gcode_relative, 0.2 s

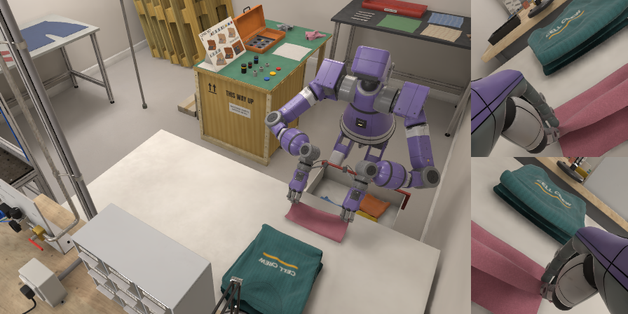R 561 -82 864, 11 1 -99, 99 4 11, 0, tips 16 43 122, 20 57 124, 4 57 124, -12 55 122. L 545 129 871, 11 0 -99, -99 -5 -11, 0, tips 16 -41 123, 21 -56 125, 4 -54 124, -13 -50 122. Base. Camera 1580 289 2067, -62 -42 -67, -55 83 -2

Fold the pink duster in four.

T1 G91 G1 X-11.1 Y1.1 Z-12.8 A0.3 B2.1 C0.0 S0.0
T2 G91 G1 X-12.5 Y0.0 Z-15.8 A-0.2 B2.5 C0.0 S0.4
